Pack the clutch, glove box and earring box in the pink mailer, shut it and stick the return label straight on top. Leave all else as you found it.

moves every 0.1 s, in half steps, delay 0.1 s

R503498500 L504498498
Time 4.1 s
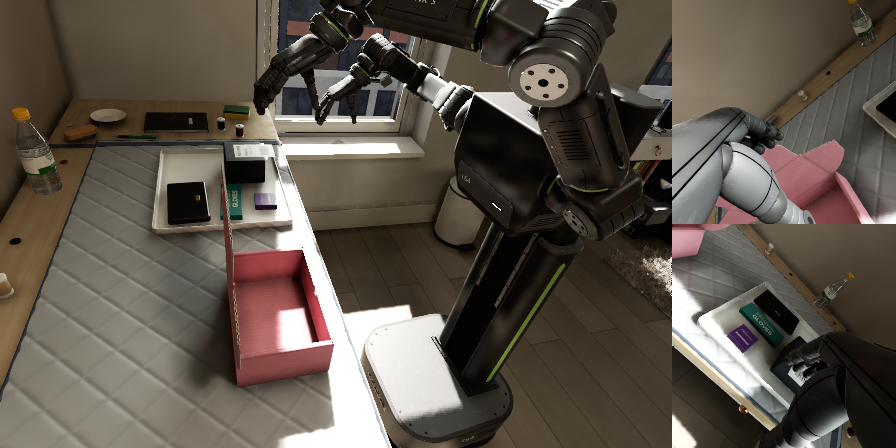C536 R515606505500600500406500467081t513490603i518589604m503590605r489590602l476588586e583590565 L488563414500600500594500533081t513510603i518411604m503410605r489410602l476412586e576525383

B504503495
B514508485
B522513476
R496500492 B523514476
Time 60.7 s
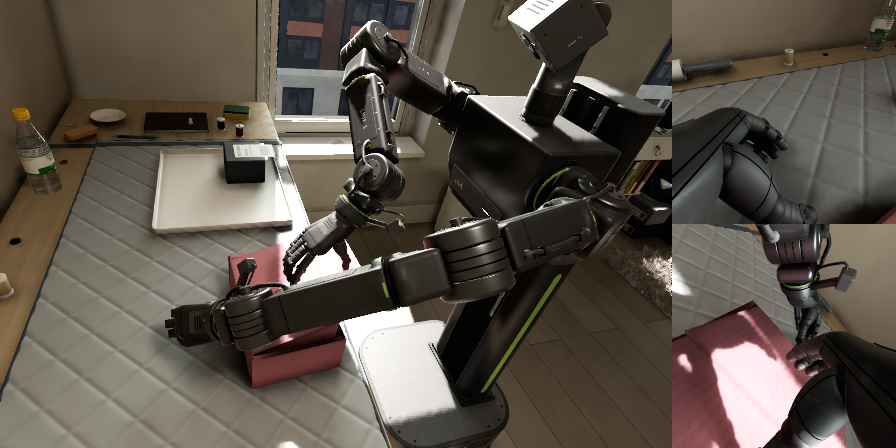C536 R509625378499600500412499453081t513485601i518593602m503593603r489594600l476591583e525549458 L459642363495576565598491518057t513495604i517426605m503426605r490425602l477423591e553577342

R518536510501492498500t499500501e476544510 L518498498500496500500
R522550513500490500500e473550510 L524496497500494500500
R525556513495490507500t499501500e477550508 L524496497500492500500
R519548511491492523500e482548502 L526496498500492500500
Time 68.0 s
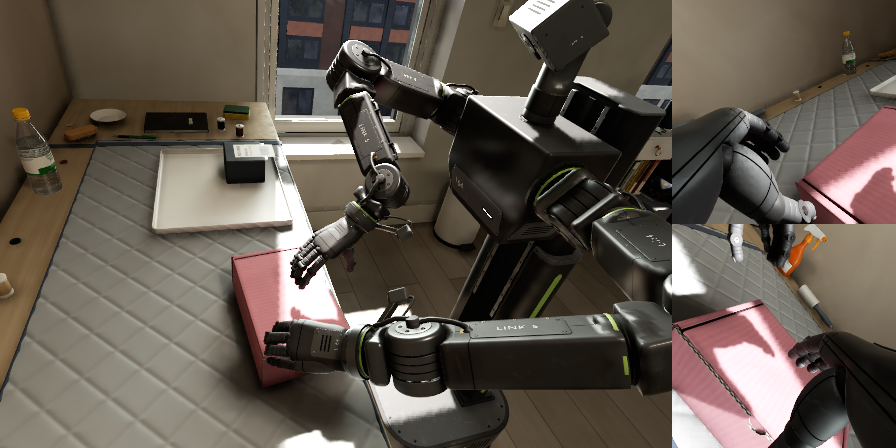C536 R513630381489599495418488443081t513483599i518596600m503596602r489597598l476594581e518560465 L503622338474585546596529500052t513492605i517428605m503427605r490427602l477425592e603563310

R505488503 Lt500501500
hold
hold
hold
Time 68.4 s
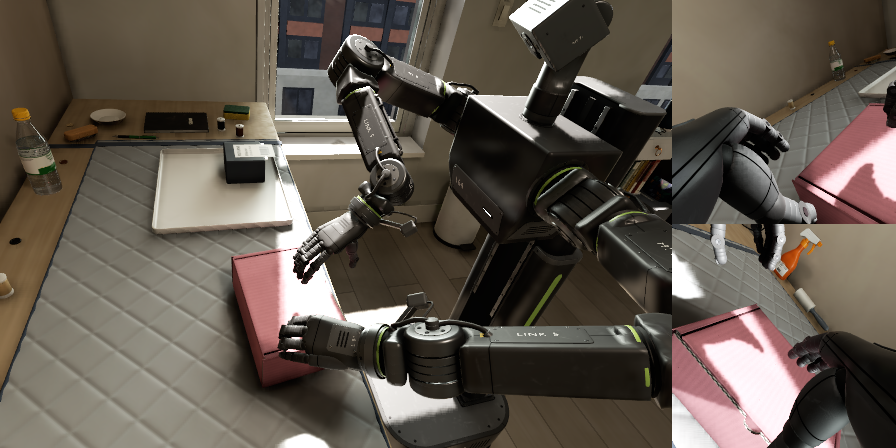C536 R513628381487599495419487444081t513483599i518596600m503597601r489597598l476594581e519558465 L506621339472585544594534494053t513493605i517427605m503427605r490427602l477425592e609565308

R487496522498496503500t500503502i500497502m500497502r500496502l500496503 L503496502
R470492547493492507500t500508504i500491504m500491504r500491504l500492506
R444488580489488509500t500511505i500488505m500488504r500488504l500490506
R428484603486486512500i500489503m500489502r500489502l501491505e488502636
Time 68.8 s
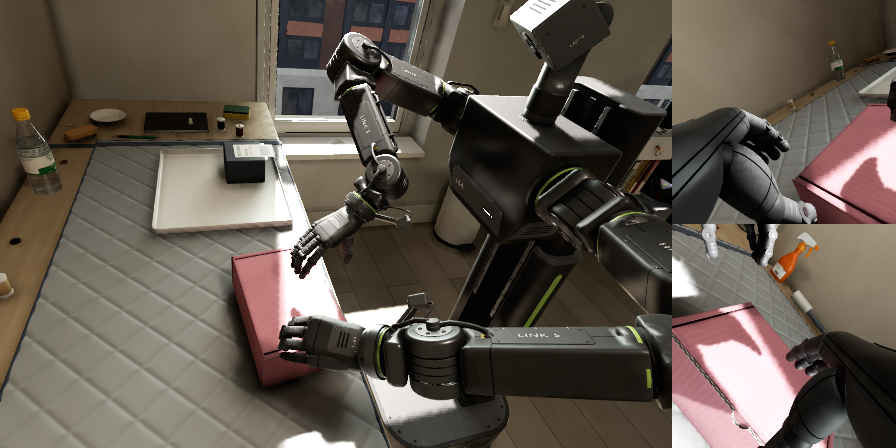C536 R510627386485599492421483442081t513487602i518590603m503591604r489591601l476589585e518558469 L507621339472585544594534494053t513493605i517427605m503427605r490427602l477425592e609565308

R419482616485484514500t500508502i500492501m500490501r500489500l501493503e498506653
R417482618484482516500t500507501i500490500m500488500r500488500l500497502e510514661
R417482618482482515500t500505500i500488500m500488500r500488500e522524660
R417482618482482515500t500506500i500488500m500488500r500488500l500495502e534530653
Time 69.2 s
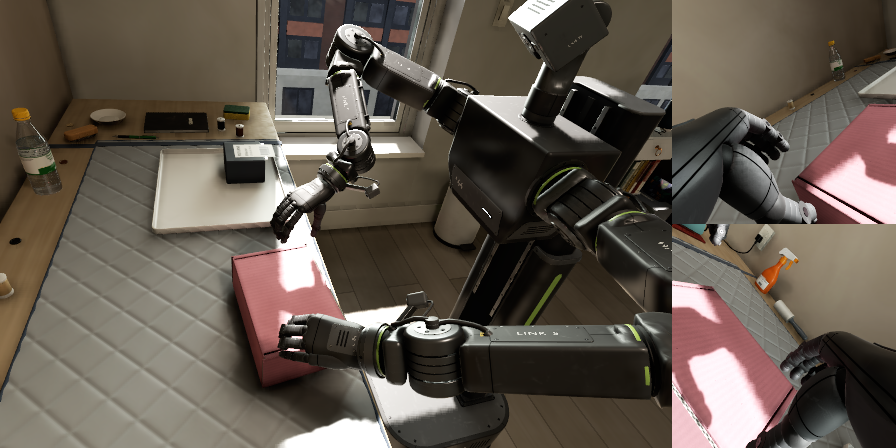C536 R496624405478596481429471436066t513498605i518577605m503576605r489576602l477581589e517559495 L507621339472585544594534494053t513493605i517427605m503427605r490427602l477425592e609566308

R420484622482484515500t500510500i500488500m500488500r500488500l500491502e546536644
R423484624484484516500t500511500i500495500m500495500r500495500l500491502e555538631
R431490630483486517500t500510500i500495500m500495500r500495500l500489501e563542622
R442492635480486518500t500510500i500497500m500497500l500494500
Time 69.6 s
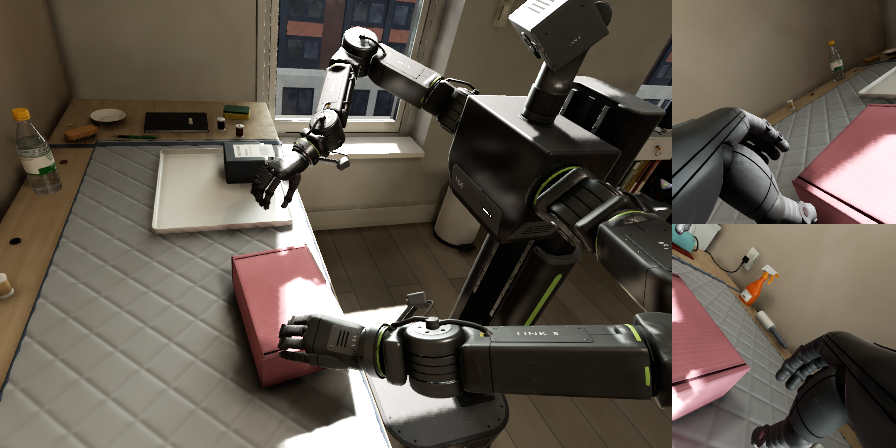C536 R483622423473592470438460433045t513507605i518565605m503565605r489564602l477573591e524564521 L507621339472585544594534494053t513493605i517427605m503427605r490427602l477425592e609566308

R457498641480490518500t500501500l500493500
R475504641480492518500t500505499i500494499m500496499
R491506625482496515500i500499500m500499500
R501508606484498513500i500499500m500499500
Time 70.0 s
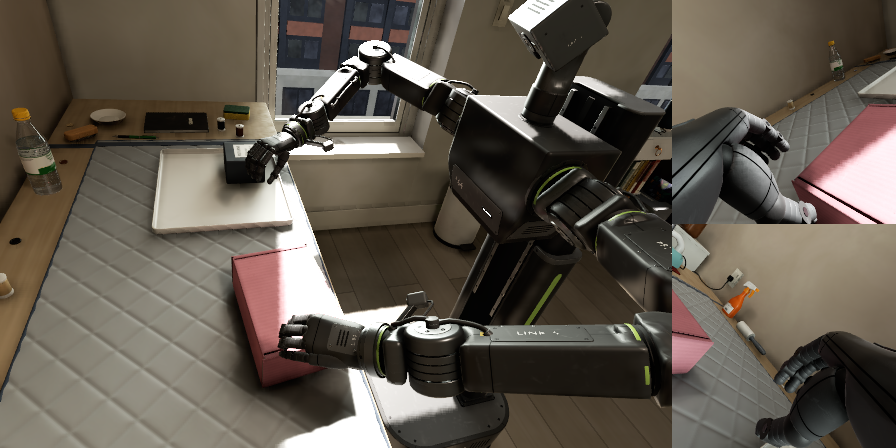C536 R474621449465583456449444435032t513515604i518559605m503560605r489562602l477563592e538574541 L507621339472585544594534494053t513493605i517427605m503427605r490427602l477425592e609566308

R507508591486500510500t500507499i500498500m500499500
R509510585489500509500t500501500i500501500m500501500
R511510581489500509500
R512510577489500509500
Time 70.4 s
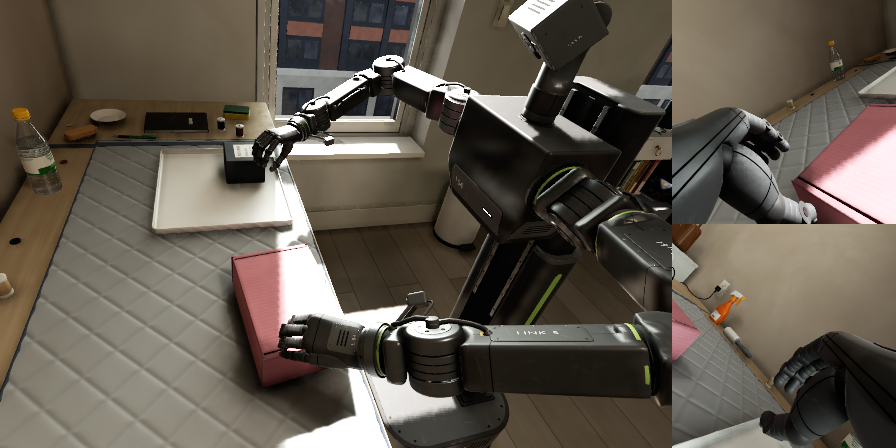C536 R474622463461577450452436439027t513520604i518559605m503560605r489562602l477563592e552585551 L507621339472585544594534494053t513493605i517427605m503427605r490427602l477425592e609566308

R513508575489502509500
R515510586488502511500
R521514610482502515500
R523516631479502517500
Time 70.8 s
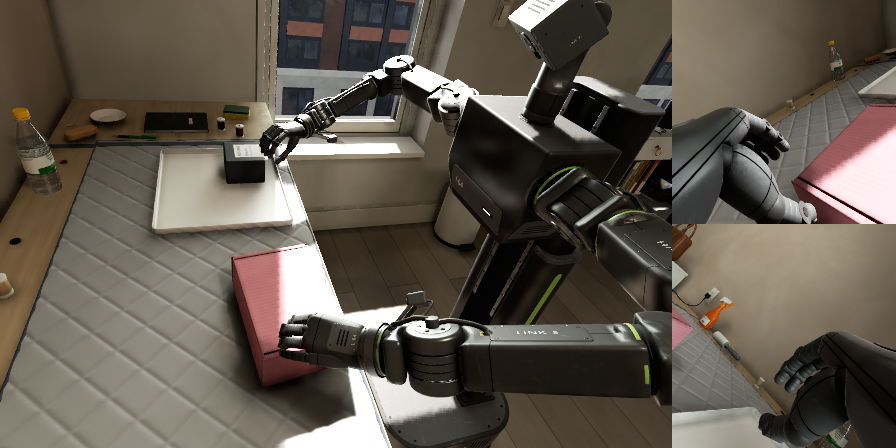C536 R476624477457571445456430444030t513518604i518561605m503561605r489562602l477563592e561585555 L507621339472585544594534494053t513493605i517427605m503427605r490427602l477425592e609566308

R525518642479502517500
R526520645479502517500
R527522643479502517500
R516534634481500516500
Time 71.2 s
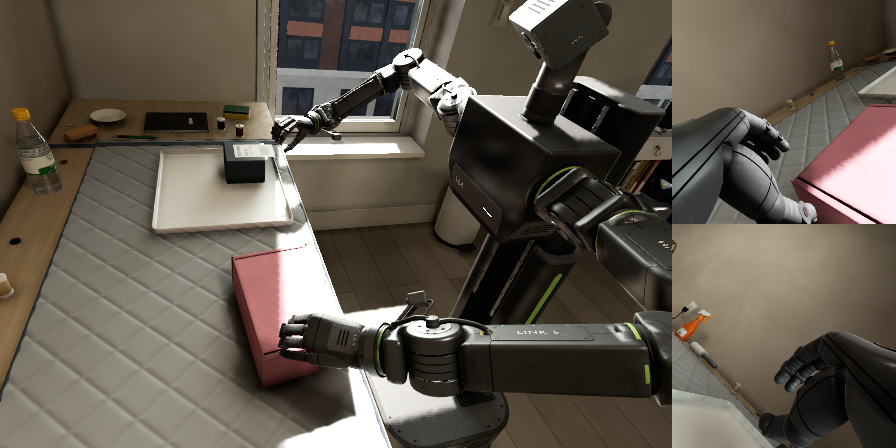C536 R481626503448557436464418456030t513518604i518561605m503561605r489562602l477563592e569580558 L507621339472585544594534494053t513493605i517427605m503427605r490427602l477425592e609566308

R501552620485500511500
R486562593490500508500
R476562562
R478546531
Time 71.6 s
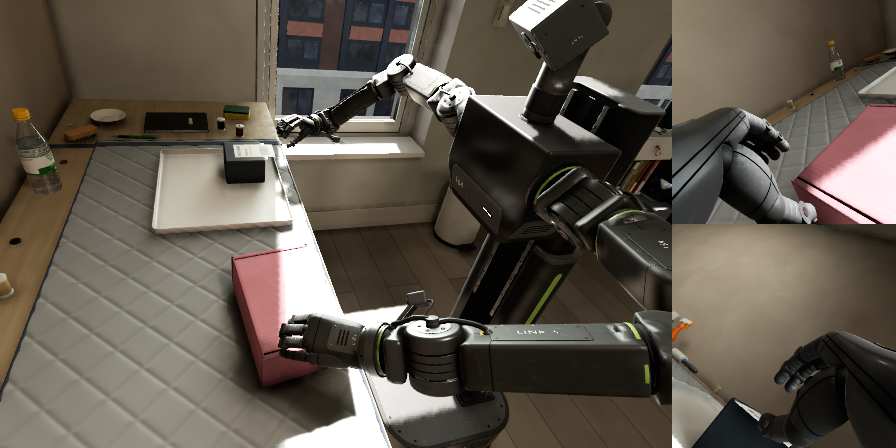C536 R480634524444547432470412464030t513518604i518561605m503561605r489562602l477563592e565585557 L507621339472586544594534494053t513493605i517427605m503427605r490427602l477425592e609566308

R488528511
hold
hold
hold
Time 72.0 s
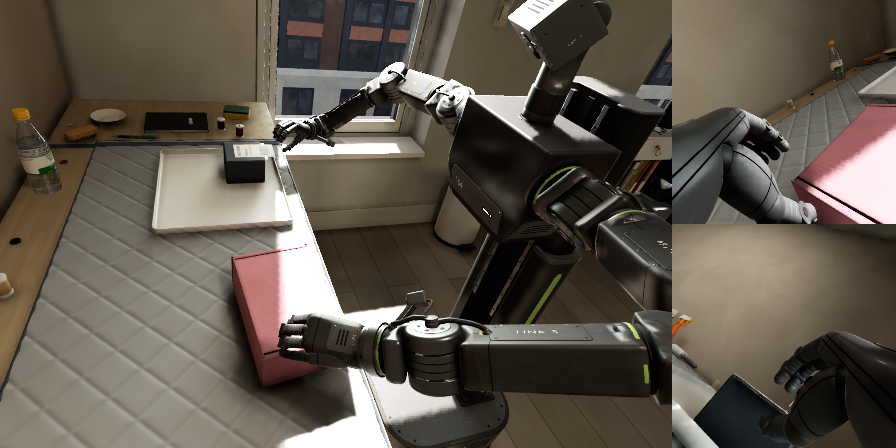C536 R478639526444547432471412464030t513518604i518561605m503561605r489562602l477563592e561591555 L506621339472586544594534494053t513493605i517427605m503427605r490427602l477425592e609566308

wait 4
R501498498
hold
hold
hold
R492500487
R481500475
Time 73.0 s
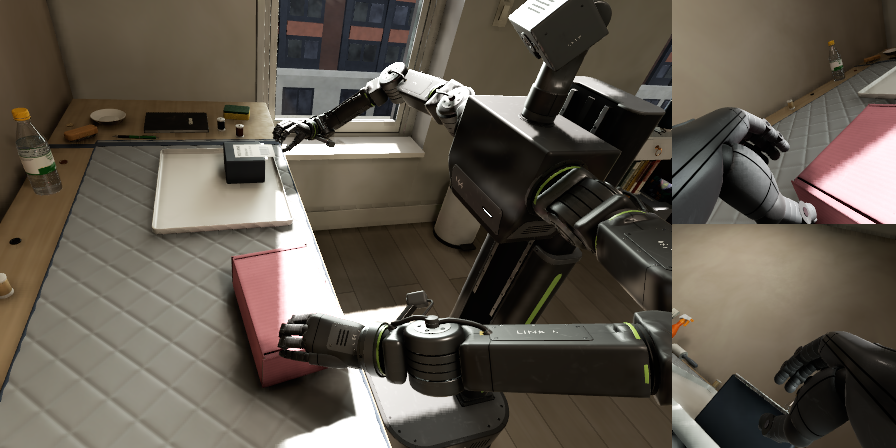C536 R478639526444547432470412464030t513518604i518561605m503561605r489562602l477563592e561591555 L507621339472586544594534494053t513493605i517427605m503427605r490427602l477425592e609566308

R474502464
R470500462
R472500466
R477498470t500502500i500498500m500497500r500497500l500497500
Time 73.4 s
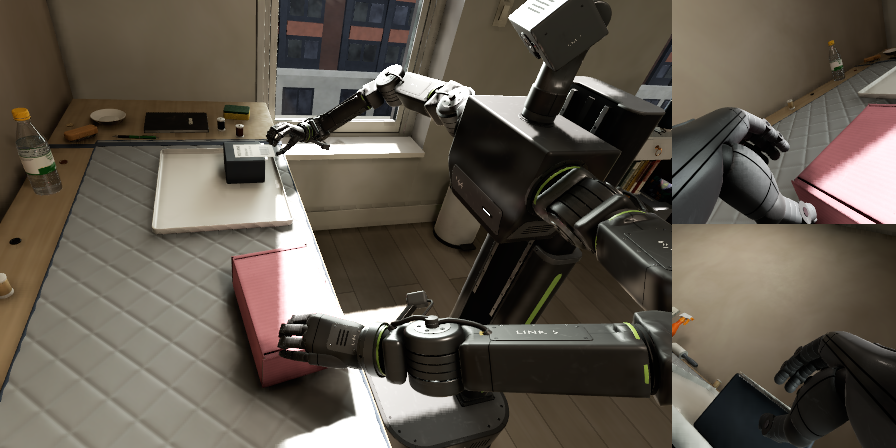C536 R473640520444547432470412464030t513518604i518561605m503561605r489562602l477563592e558593554 L507621339472586544594534494053t513493605i517427605m503427605r490427602l477425592e609566308

R484498477t500504500i500495500m500495500r500495500l500495500
R488498482m500495500r500495500l500495500
R492498487t500503500i500495500m500495500r500495500l500495500
R494498491t500503501i500495500m500495500r500495500l500495500
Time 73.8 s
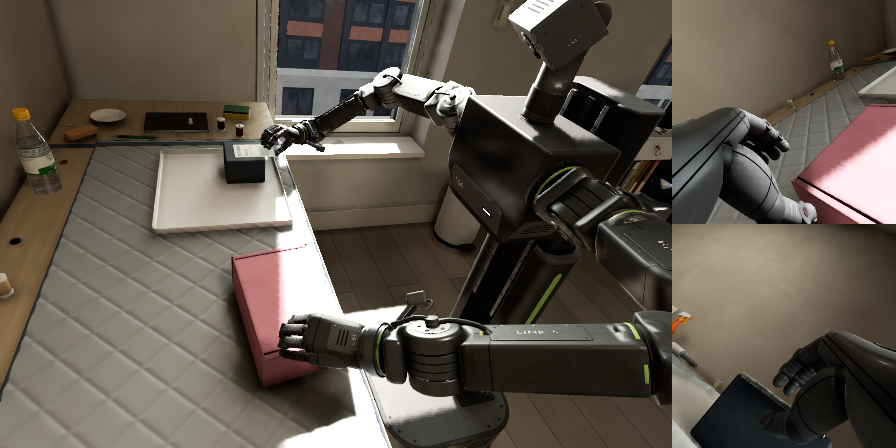C536 R469640516444547432470412464022t513522604i518556605m503556605r489557602l477558592e556594552 L507621339472586544594534494053t513493605i517427605m503427605r490427602l477425592e609566308

R497498493i500495500m500495500r500495500l500494500
R498498496t500504500i500495500m500495500r500495500l500494500
R500498497t500505500i500495500m500495500r500495500l500494500
Rt500506500i500495500m500495500r500495500l500494500
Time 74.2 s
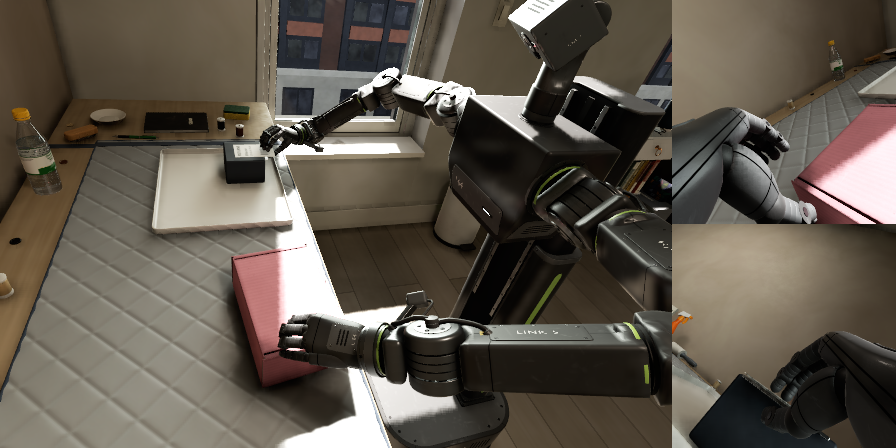C536 R468640515444547432470412464012t513525605i518550605m503550605r489550602l477551592e556595552 L507621339472586544594534494053t513493605i517427605m503427605r490427602l477425592e609566308

Ri500495500m500495500r500495500l500494500
Rt499505500i500494500m500499500r500495500
Rt499506500i500500499r500496500
R503498500t500506499r500499500
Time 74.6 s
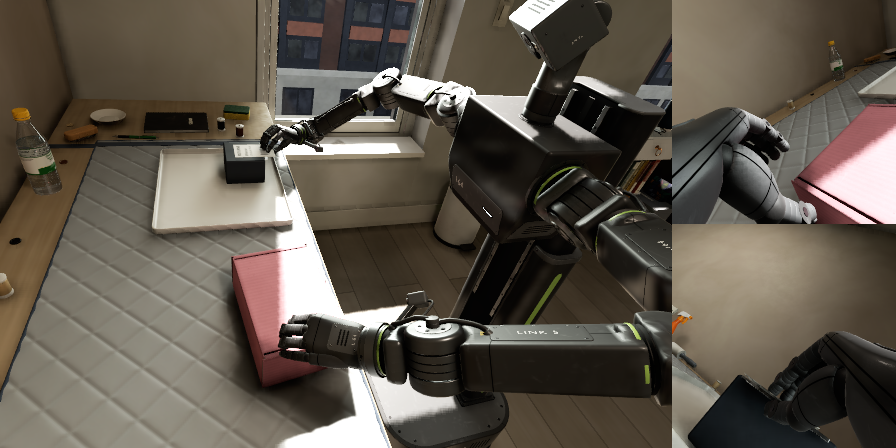C536 R468639515444547432470412464004t513530605i518546607m503547606r489545603l476544592e556595552 L507621339472585544594534494053t513493605i517427605m503427605r490427602l477425592e609566308

R501482498t500504498i499494498m500497499r501498499l500497500
R501464498t501506497i499490498m500496498r501496498l500496500
R503450500t501508497i499488497m500495498r501497499
R506442502499500502500t502511496
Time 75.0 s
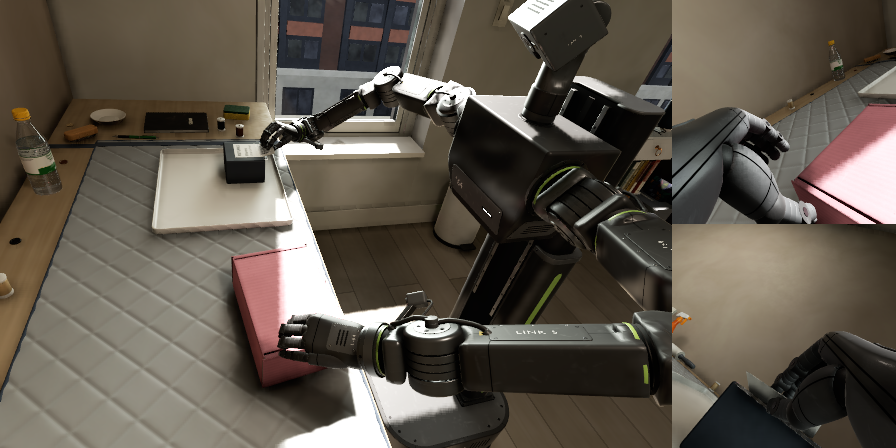C536 R468636515444547432470412464000t513533604i518544606m503545605r490542602l476541592e557593553 L506621339472586544594534494053t513493605i517427605m503427605r490427602l477425592e609566308

R510430507495500504500i500493497
R512420504492500504500r500499499
R519422477489500505500t501510497r500498499
R524434441488500504500r500499499
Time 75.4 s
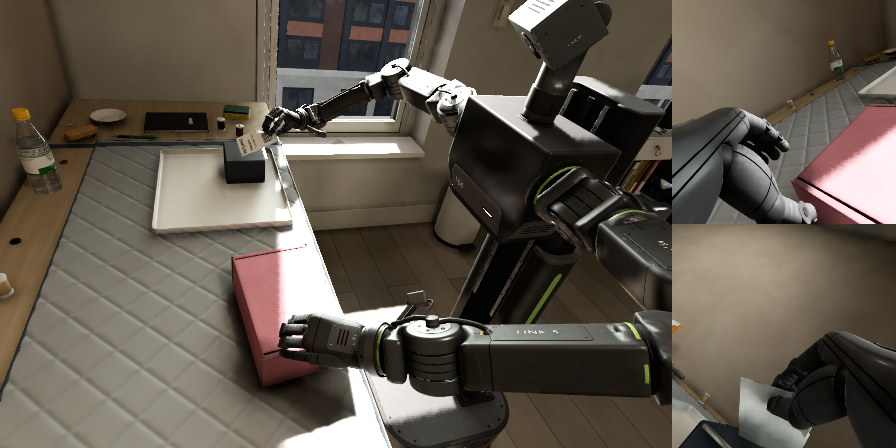C536 R470624516443544431471410466000t513534604i519543605m503544605r490542602l476540592e561588555 L507621339472586544594534494053t513493605i517427605m503427605r490427602l477425592e609566308

R529456403487500501500t501509497m501497499
R532478378490498498500
R533492362491498496500m500497498r500501500
R534496358492498494500
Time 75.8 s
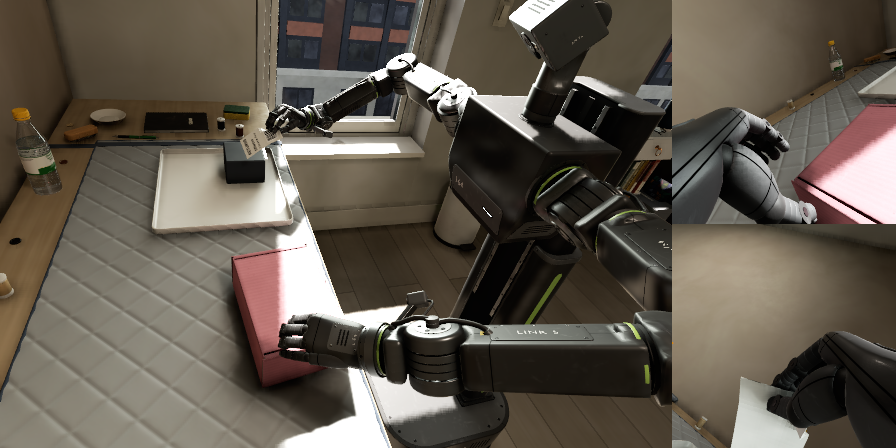C536 R474617499443540428471408472000t513535604i519543605m504544605r490542601l476540592e565584557 L507621339472586544594534494053t513493605i517427605m503427605r490427602l477425592e609566308

R534498358490500493500
R534498358490500493500
R535498356490500493500
R534498358492498494500e446544469 L499500502
